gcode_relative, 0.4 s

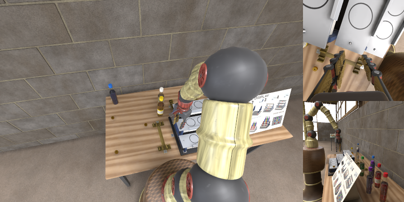R 343 -224 937, -1 0 -100, -99 -10 1, 42. Base. Camera 41 151 1716, 55 -32 -77, -50 -87 0

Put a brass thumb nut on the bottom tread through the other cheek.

G91 G1 X47.1 Y47.7 Z-15.9 A-0.3 B-0.2 C33.5 S41.7
